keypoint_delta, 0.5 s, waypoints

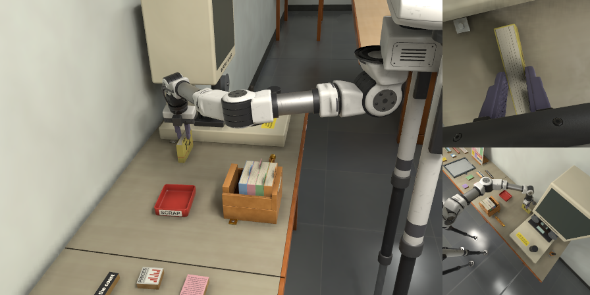R -181 739 1391, 3 98 20, 98 1 -20, 24. Base. Camera 821, -3 50 87, 100 6 0

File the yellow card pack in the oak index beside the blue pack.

R519438467522501496476500506 B500500500
